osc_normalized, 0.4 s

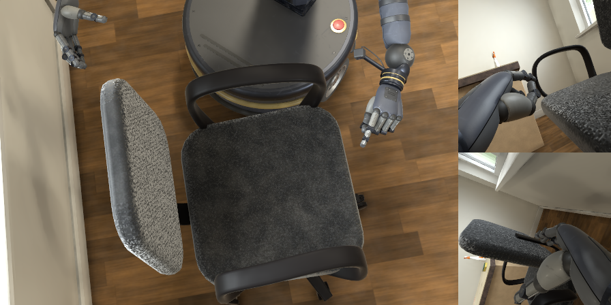R 501 -126 767, 6 100 6, 92 -3 -39, 96, tips 15 -12 123, 21 106 124, 4 106 125, -13 107 122, -28 104 102. L 255 479 501, 81 7 -59, -52 -39 -76, 0, tips 33 -78 95, 29 -110 122, 5 -40 64, -10 -38 59, -22 -37 55. Camera 880 701 2254, -22 -26 -94, -58 81 -9

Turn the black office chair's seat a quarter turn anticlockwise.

[0.000, 0.000, 0.000, 0.000, 0.000, 0.000, -1.00, 0.000, 0.000, 0.000, 0.000, 0.000, 0.000, 0.000, 0.000, 0.000, 0.000, 0.000, 0.000, 0.000, 0.000, 0.000, -0.221, -0.035, -0.355, 0.304, 0.263, -0.164, 1.00, 0.000, 0.000, 0.000, 0.000, 0.000, 0.000, 0.000, 0.000, 0.000, 0.000, 0.000, 0.000, 0.000, 0.000, 0.000]
